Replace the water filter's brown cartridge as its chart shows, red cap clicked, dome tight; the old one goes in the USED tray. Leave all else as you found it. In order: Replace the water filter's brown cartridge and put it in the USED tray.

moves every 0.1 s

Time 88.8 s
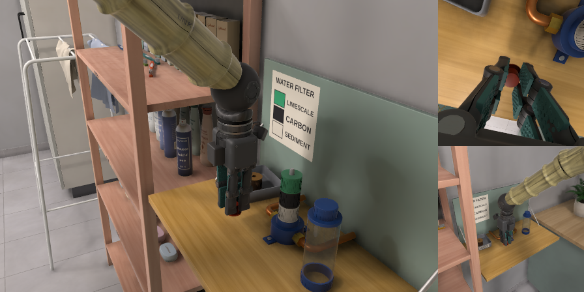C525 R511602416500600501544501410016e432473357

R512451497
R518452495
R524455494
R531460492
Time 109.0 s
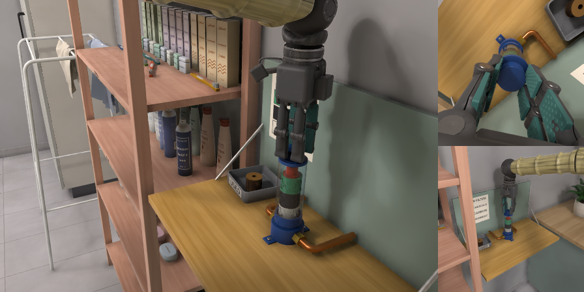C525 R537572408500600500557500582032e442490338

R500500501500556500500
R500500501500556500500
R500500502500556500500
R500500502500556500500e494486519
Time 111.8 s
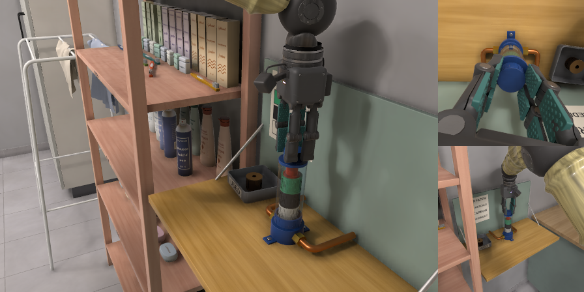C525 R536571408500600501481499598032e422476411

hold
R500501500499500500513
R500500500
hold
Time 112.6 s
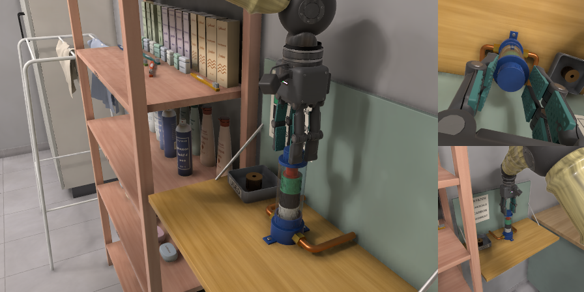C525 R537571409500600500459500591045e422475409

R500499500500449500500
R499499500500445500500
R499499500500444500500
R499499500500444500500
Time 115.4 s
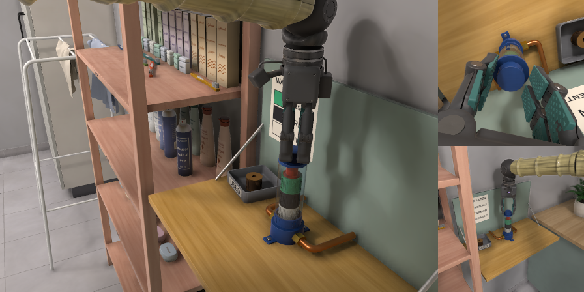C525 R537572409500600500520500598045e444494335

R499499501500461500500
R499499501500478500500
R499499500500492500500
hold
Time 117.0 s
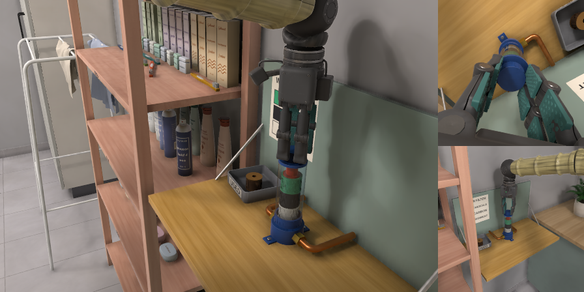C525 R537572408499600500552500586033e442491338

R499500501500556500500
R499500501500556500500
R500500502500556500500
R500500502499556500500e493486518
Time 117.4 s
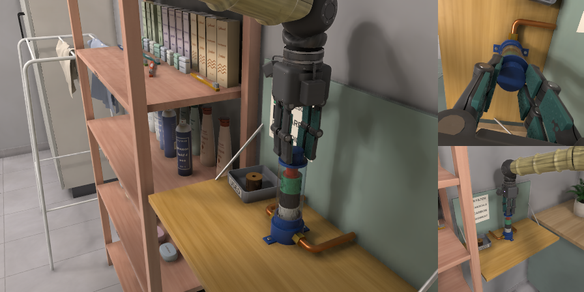C525 R536572408499600501596500529033e439485343

R500500502499556500500
R501500502500556500500
R501500502500556500500
R501500502500555500500e492487524
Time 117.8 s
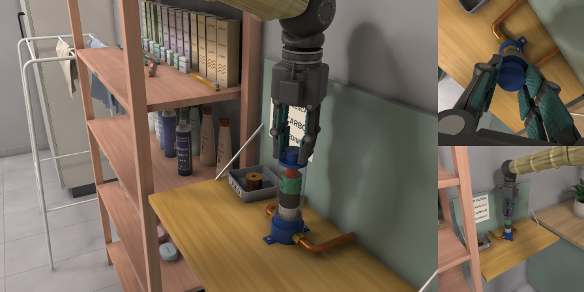C525 R536572408500600500581500441032e436478352

R502501502500556500500
R502501502500554500500
R500500501500498500500
hold
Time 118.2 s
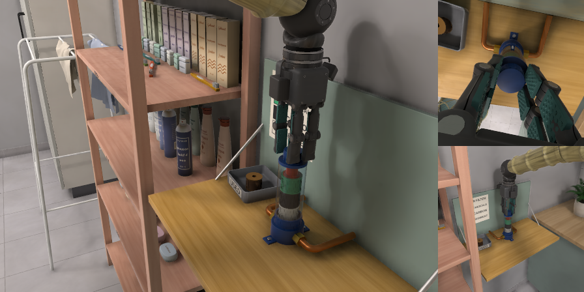C525 R536572408500600500533500406032e434475359

hold
hold
hold
R499500500500509500500
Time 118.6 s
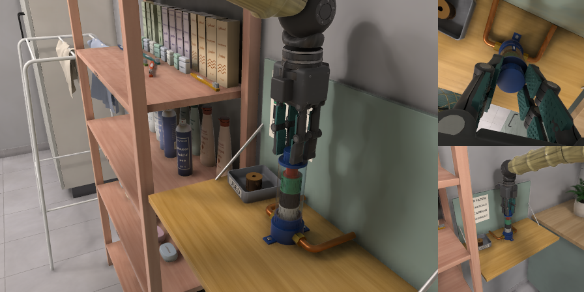C525 R536572408500600500552500414032e434475358

R499500500500520500500
R499500501500525500500
R499500501500524500500e497497509
R500500500500516500500
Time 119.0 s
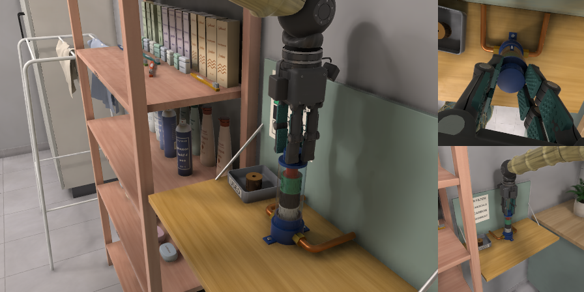C525 R536572408500600500524500403032e433474362

R500500500
hold
hold
R500500500500513500500
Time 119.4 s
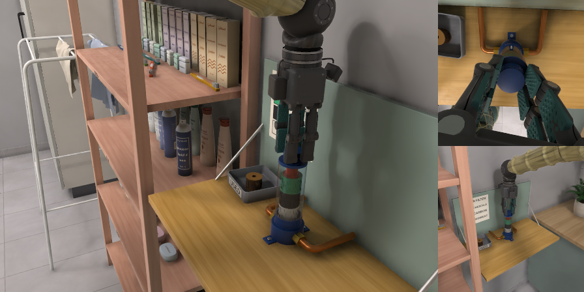C525 R536572408500600500519500402032e433474362

R500500501500523500500
R500500501500528500500
R499500501500527500500
R500500500500517500500
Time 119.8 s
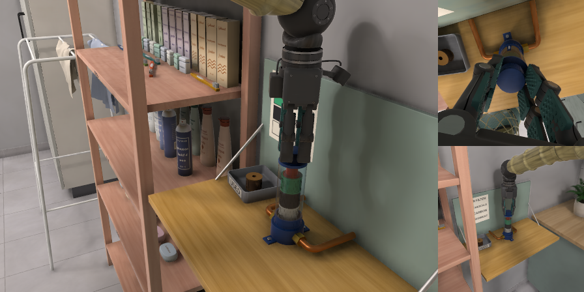C525 R536572408500600500487500401032e431472367

R500500500500508500500
hold
hold
R500500500500503500527
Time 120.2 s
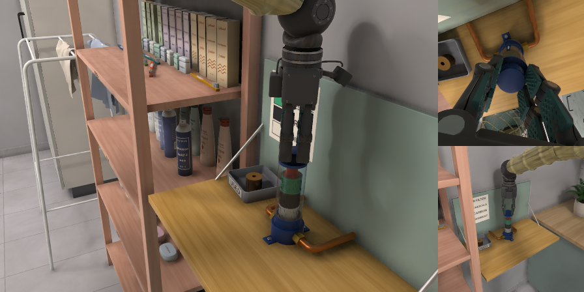C525 R536572408500600500482500402032e431472368

R500499500
hold
R499497501
R499491501
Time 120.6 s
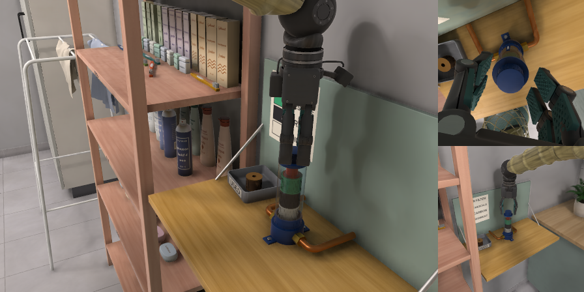C525 R536572408500600500480500402059e431472368

R499482501500501500531
R499470500
R499462500
R499466501
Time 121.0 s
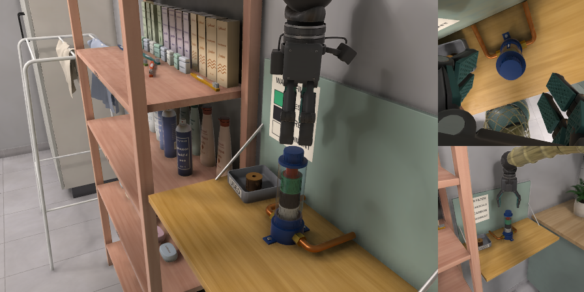C525 R536561408500600500479501402090e428468368

R499477501
R500489500
hold
hold
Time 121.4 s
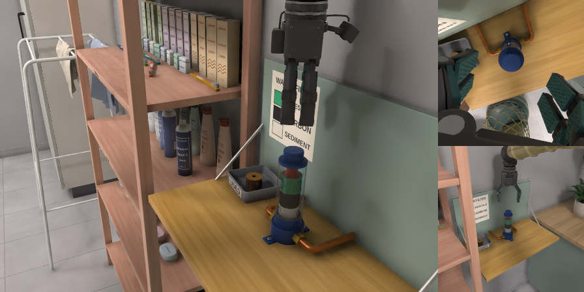C525 R536554408500600500479500402090e426467368

hold
hold
hold
hold
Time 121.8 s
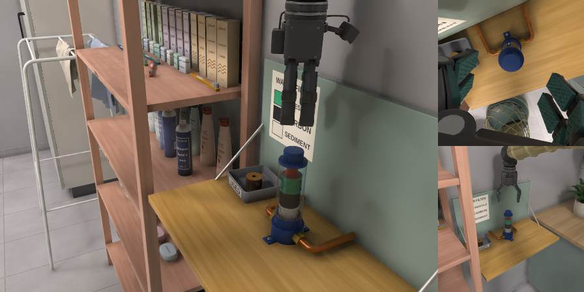C525 R536554408500600500479500402090e426467368

hold
hold
hold
hold
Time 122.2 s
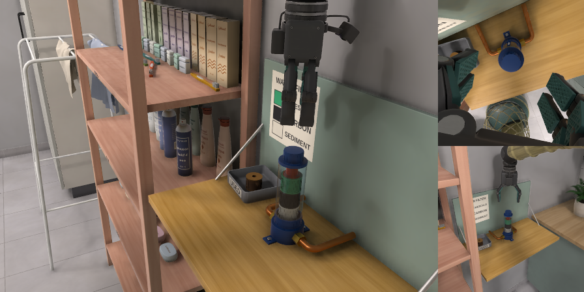C525 R536555408500600500479500402090e426467368

done
